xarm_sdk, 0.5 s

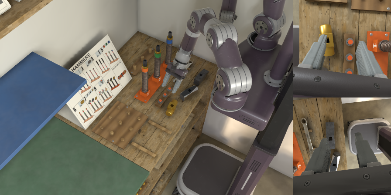R 257 -282 256, 0 -16 -99, -100 -8 1, 46. L 384 34 152, 9 49 -86, 99 -14 2, 54. Base. Camera -85 1027 1452, 32 -53 -79, -85 -53 1
right.set_servo_cartesian([256.9, -282.1, 256.0, 179.3, -9.3, -85.3])
right.set_gripper_position(415)
left.set_servo_cartesian([383.7, 33.9, 152.2, 178.9, -30.1, 82.2])
left.set_gripper_position(493)
base.move(0.0, 0.0, 0.0)

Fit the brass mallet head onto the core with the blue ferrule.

right.set_servo_cartesian([257.0, -282.3, 255.8, 179.3, -9.3, -85.3])
left.set_servo_cartesian([346.2, 57.0, 90.9, 179.7, -31.0, 98.1])
base.move(0.0, -0.1, 0.0)
